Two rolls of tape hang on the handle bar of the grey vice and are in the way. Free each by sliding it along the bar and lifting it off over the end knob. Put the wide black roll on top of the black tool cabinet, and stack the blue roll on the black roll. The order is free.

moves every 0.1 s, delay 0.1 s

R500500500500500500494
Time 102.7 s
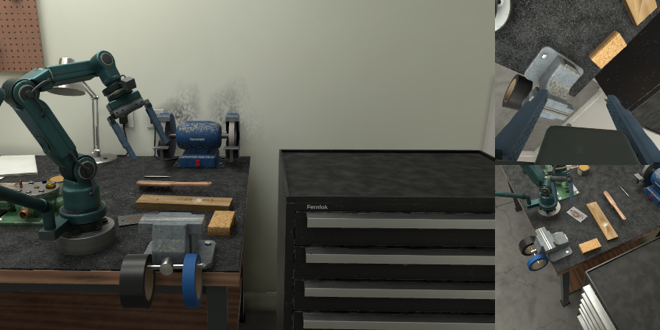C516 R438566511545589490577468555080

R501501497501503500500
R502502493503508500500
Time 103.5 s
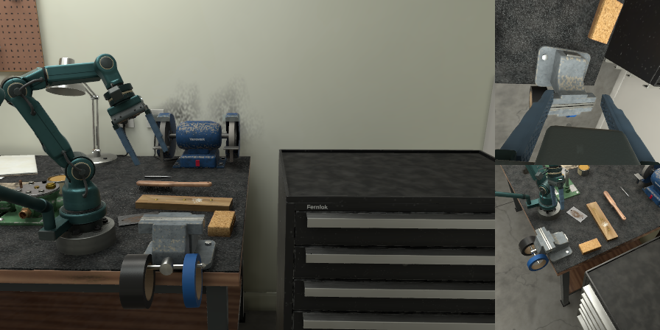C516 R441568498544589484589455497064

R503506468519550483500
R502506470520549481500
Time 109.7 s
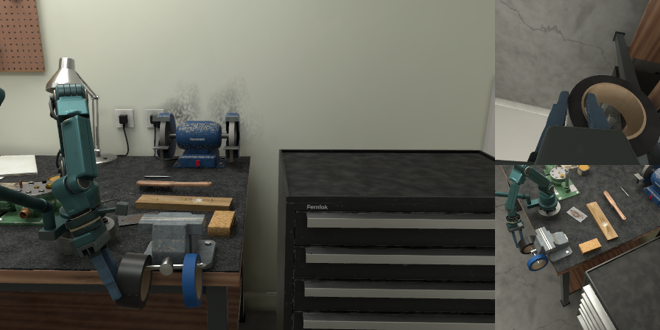C516 R429623443535593487500514599023

R473467504500499514500
R482456506498496510500
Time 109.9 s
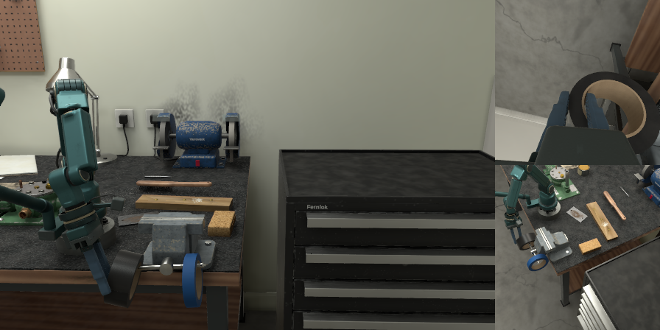C516 R423618444525596487498514599022

R493448508496492504500
R504441507493485499500
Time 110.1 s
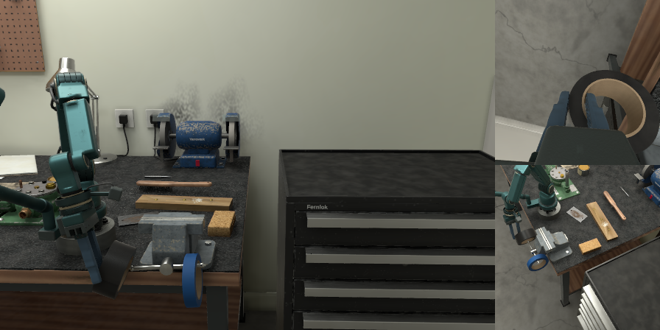C516 R421609445522597486493515599022

R514435504489478495500
R524429500484471492500
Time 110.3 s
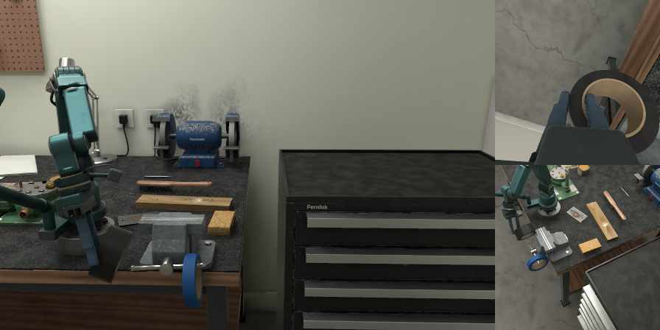C516 R422601446524596485486519597022

R533426497479466489500
R543424497475461488500
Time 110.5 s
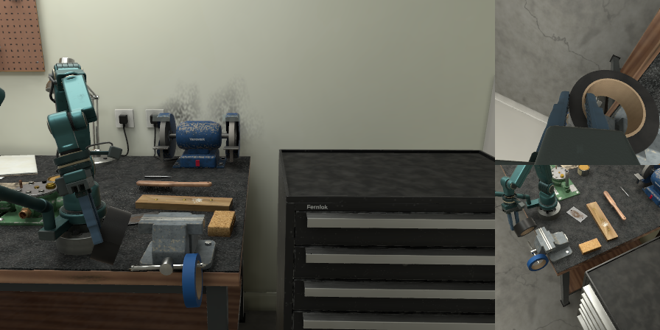C516 R426589446531593480470530591022

R551425499472458488500
R559429505471456490500
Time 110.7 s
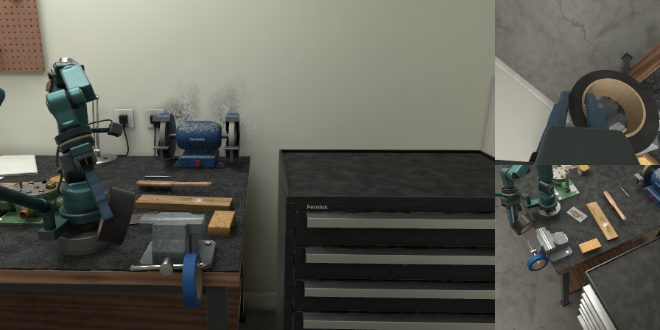C516 R433576445543587475453545576022

R565436511470455492500
R570446519470454496500
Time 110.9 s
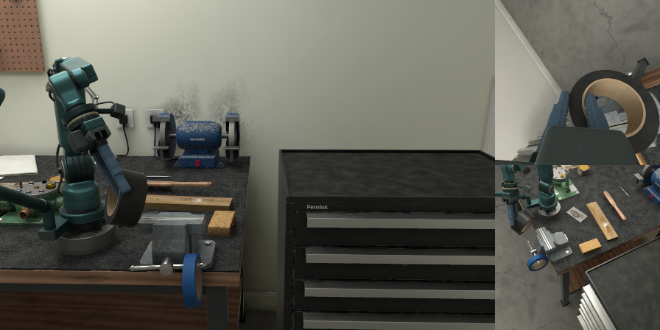C516 R444564446554579473439560552022

R574456527470453500500
R576468536471453501500
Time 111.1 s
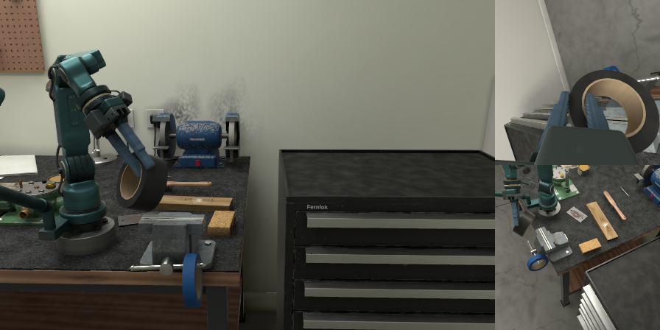C516 R456555449563574475430568522022

R576479544470453501500
R574491550470454500500
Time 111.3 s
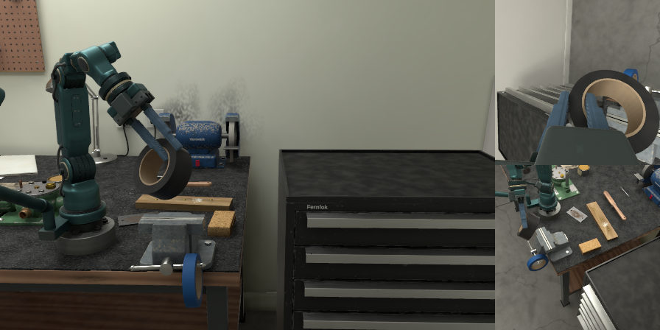C516 R469550455568571481427567490022

R571500555469455498500
R568508558470456496500
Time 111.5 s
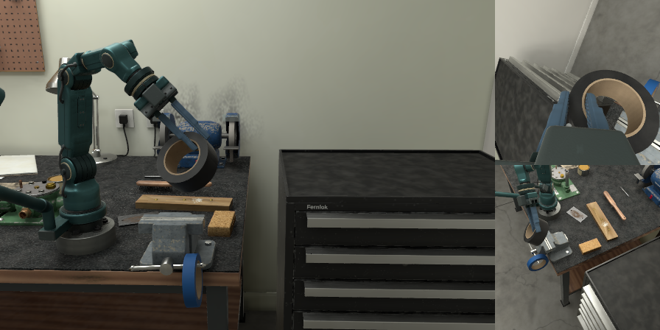C516 R482549464572568487434563458022

R566513561470458493500
R563518562470460490500
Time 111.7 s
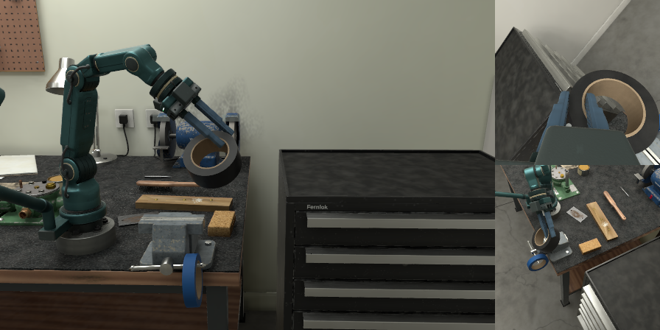C516 R496551477578563497455552427022

R560522563471462487500
R556525562473465485500
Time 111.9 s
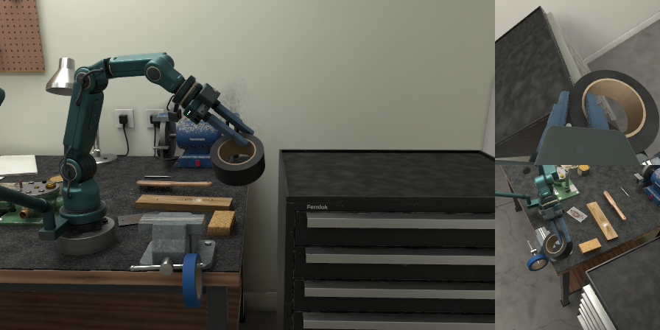C516 R504553485581559503472543414022

R552527561475469485500
R547527556478474485500
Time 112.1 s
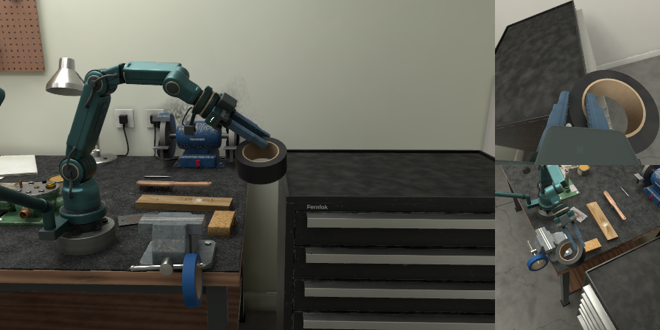C516 R514557496584552512494530405022

R543527552481478486500
R538526546484482488500
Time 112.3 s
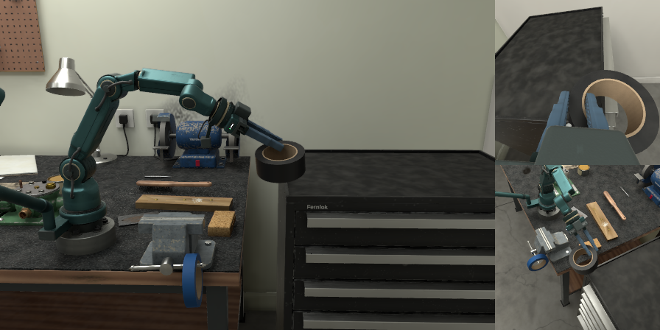C516 R524563508587545521515515402022

R535526541487486490500
R531524536491490493500
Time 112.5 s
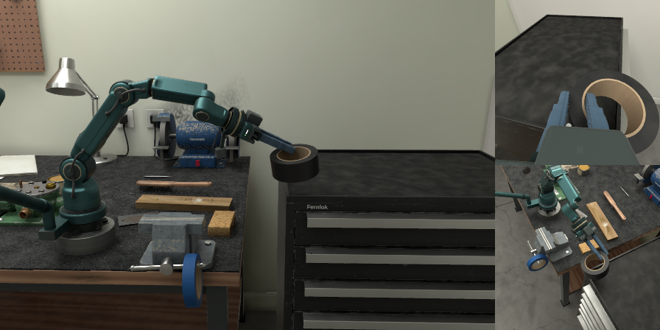C516 R529566514587543525523508403022

R529523531494494495500
R524518523
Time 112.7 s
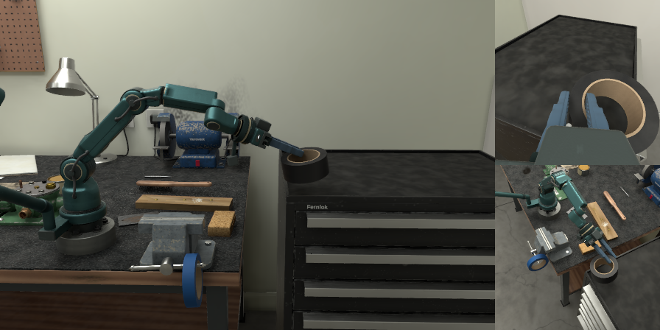C516 R534570520587540528530502405022

R520514514
R512507507
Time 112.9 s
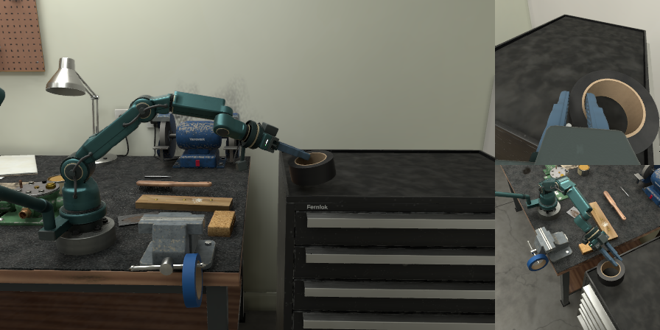C516 R538574525587540529531500405022

R506503502
hold
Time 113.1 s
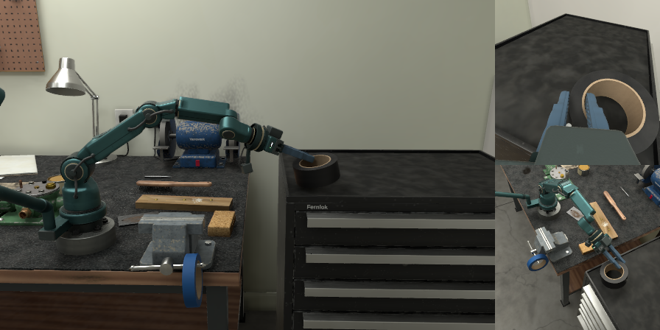C516 R540575526587540528531500405022

hold
hold
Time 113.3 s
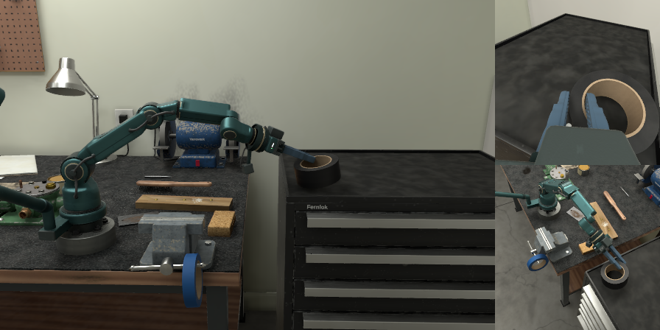C516 R541575526587540528531500405022

hold
R499503498498501503500
R498506497497502506500
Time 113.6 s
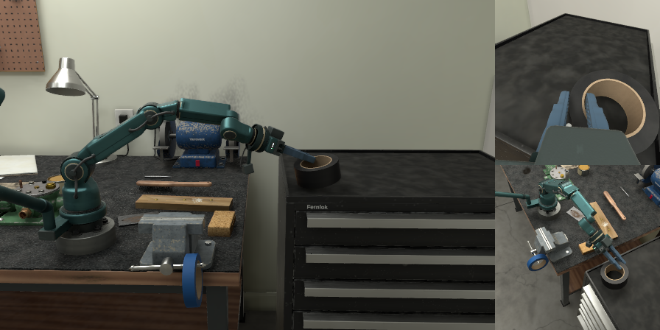C516 R541575526587540528531500405022

R498509497495503511500
R498510497494504514500
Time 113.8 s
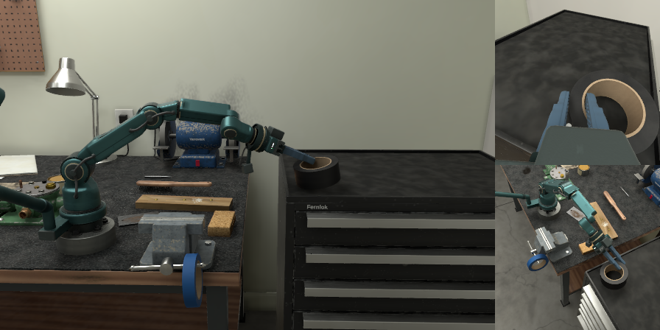C516 R540577525586545526529500404022

R499510496495504514500
R499508496496504510500
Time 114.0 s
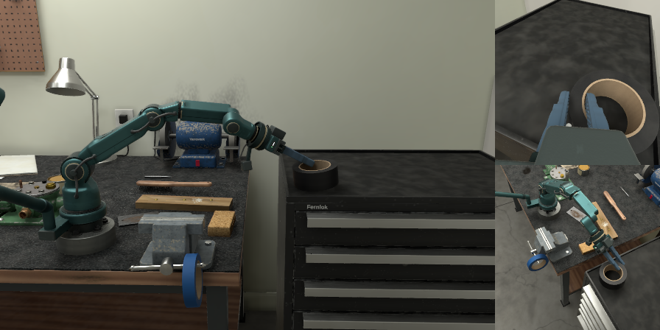C516 R540579525581553523528500404022

R499506497
R500504499
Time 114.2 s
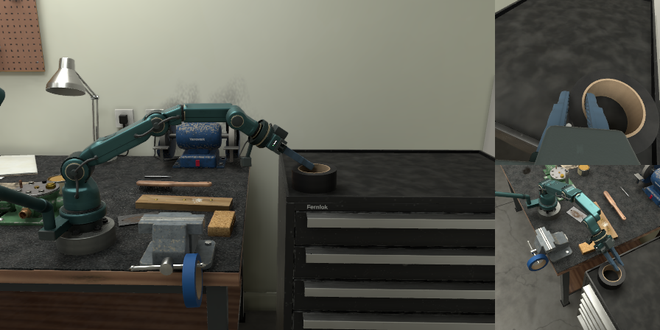C516 R540580524579558520525500403022

R500502499499500500500
R501501500500500501519
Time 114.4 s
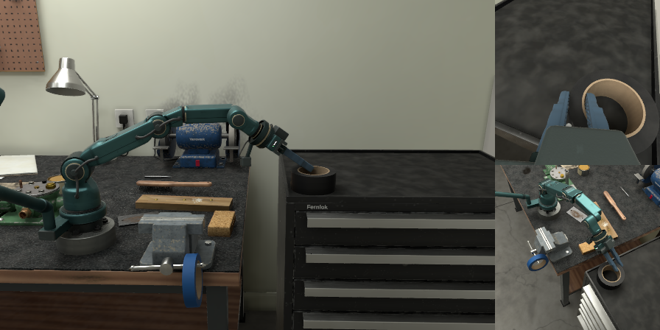C516 R540581524578559520525499403022

hold
hold
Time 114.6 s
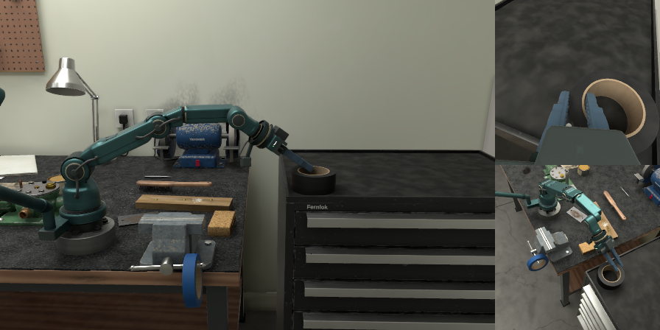C516 R540581524578559520525500403039

hold
hold
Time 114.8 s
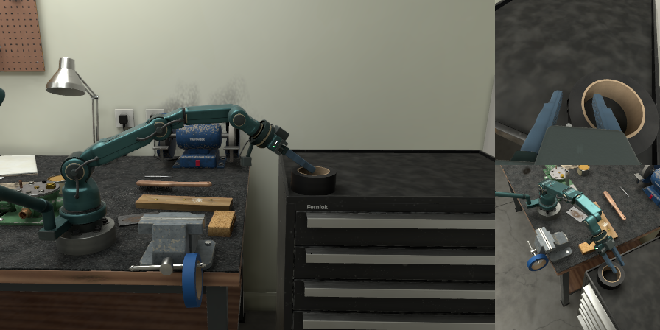C516 R540581524578560520525500403041

hold
R495493499
R489485497
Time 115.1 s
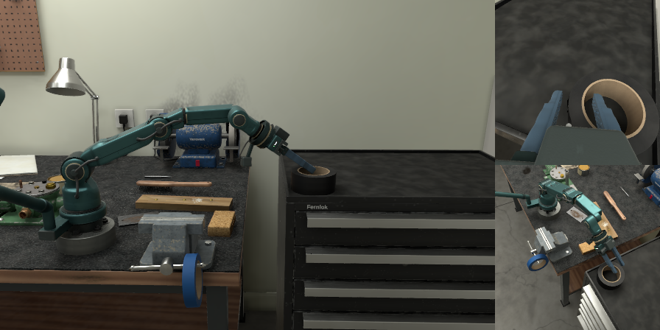C516 R539581524578560520525499403041

R481476493501502501500
R473473488504506503492
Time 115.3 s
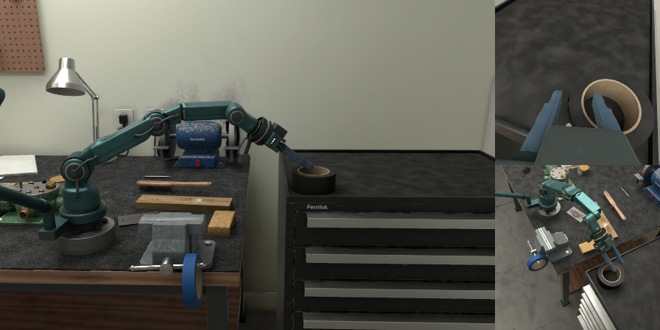C516 R537577523578560519524500403041

R465477476512514507500
R459484463520523511500
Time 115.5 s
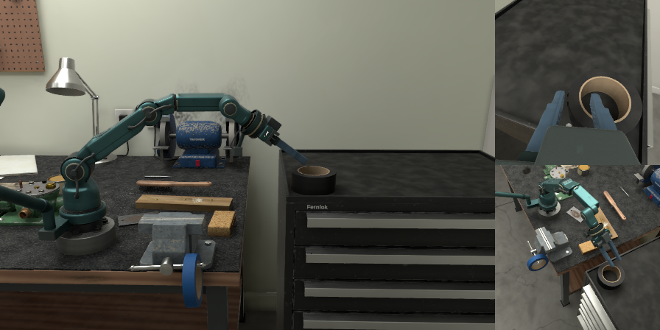C516 R529571518577562517515508401033

R456492452528532513500
R456498447534538513500
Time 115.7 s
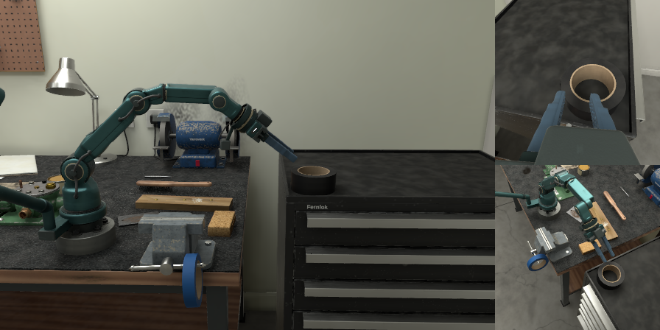C516 R524570512575564514501521402033

R459503446538540509500
R463506447540541506500
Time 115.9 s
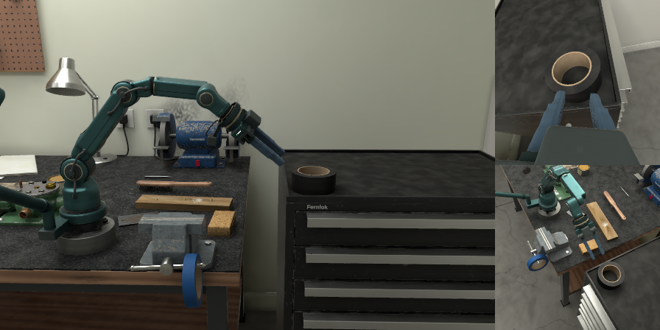C516 R516570503574566511477541412033

R466509448541541504500
R469510450542540504500
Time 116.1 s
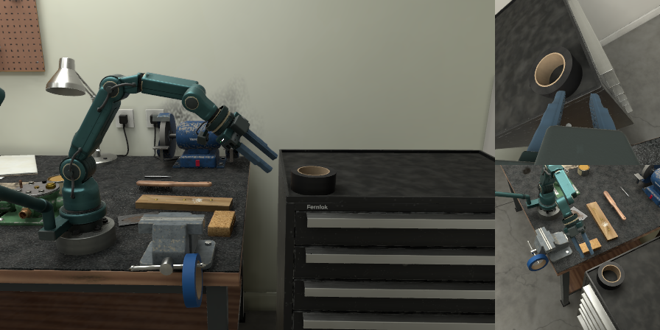C516 R510571494575565509457559432033

R471512452543539505500
R473514454544538506500
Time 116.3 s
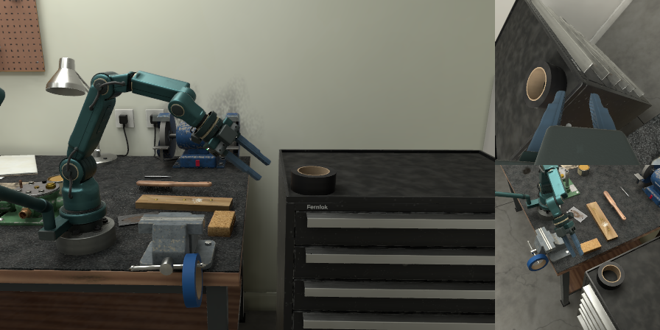C516 R505573486576565508442572461033

R473515456544537506500
R473517458545536506500
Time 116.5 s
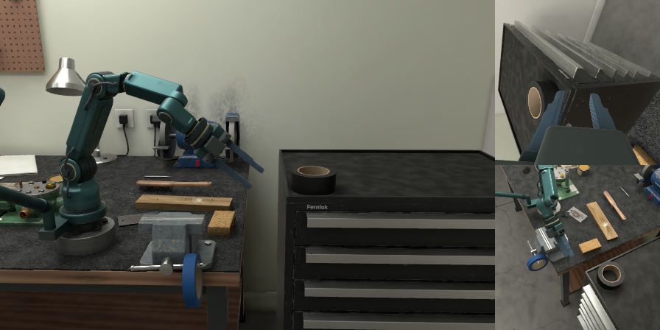C516 R501576478575565509435576495033

R472518459545535507500
R472520460545534509500
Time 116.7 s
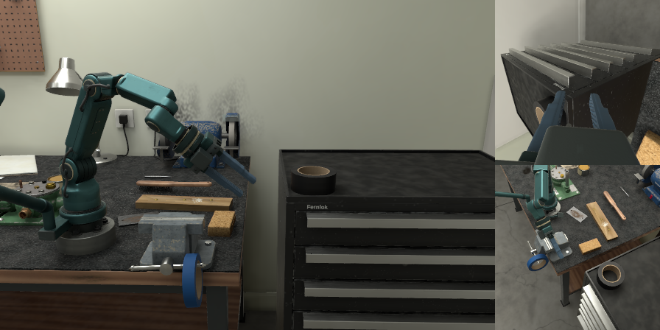C516 R495580469575566511436567537033

R470522461543535514500
R467524463540535519500
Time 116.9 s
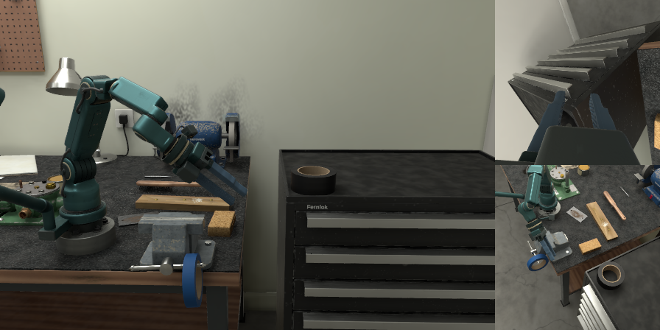C516 R491583464573567514440554559033

R462526464537537523500
R457527464535538525500
